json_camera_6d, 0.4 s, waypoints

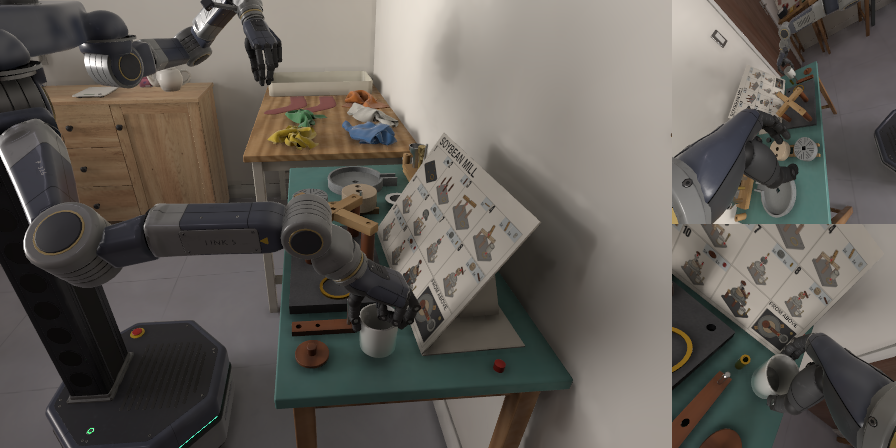R 73 162 667, 1 86 51, 98 -10 15, 58, tips 15 10 125, 24 83 125, 6 82 125, -10 40 61, -21 40 55. L -194 -378 1033, 1 86 51, -52 -43 74, 40, tips 15 -19 124, 24 -74 125, 7 -74 125, -10 -40 66, -21 -39 60. Base. Camera 1301, -1 -86 -51
{"right": {"position": [0.073, 0.162, 0.667], "rotation": [-0.177, -0.499, 0.848, 0.984, -0.097, 0.149], "gripper": 0.058, "thumb": [0.015, 0.010, 0.125], "index": [0.024, 0.083, 0.125], "middle": [0.006, 0.082, 0.125], "ring": [-0.010, 0.040, 0.061], "little": [-0.021, 0.040, 0.055]}, "left": {"position": [-0.194, -0.378, 1.033], "rotation": [-0.856, 0.269, -0.441, -0.516, -0.433, 0.739], "gripper": 0.040, "thumb": [0.015, -0.019, 0.124], "index": [0.024, -0.074, 0.125], "middle": [0.007, -0.074, 0.125], "ring": [-0.010, -0.040, 0.066], "little": [-0.021, -0.039, 0.060]}, "base": [0.000, 0.000, 0.000]}

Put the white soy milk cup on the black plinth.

{"right": {"position": [0.051, 0.077, 0.672], "rotation": [-0.221, -0.497, 0.839, 0.975, -0.116, 0.189], "gripper": 0.043, "thumb": [0.015, 0.027, 0.123], "index": [0.023, 0.074, 0.125], "middle": [0.006, 0.073, 0.123], "ring": [-0.009, 0.041, 0.058], "little": [-0.021, 0.041, 0.052]}, "left": {"position": [-0.194, -0.378, 1.033], "rotation": [-0.856, 0.269, -0.441, -0.516, -0.433, 0.739], "gripper": 0.040, "thumb": [0.015, -0.019, 0.124], "index": [0.024, -0.074, 0.125], "middle": [0.007, -0.074, 0.125], "ring": [-0.010, -0.040, 0.066], "little": [-0.021, -0.039, 0.060]}, "base": [0.000, 0.000, 0.000]}
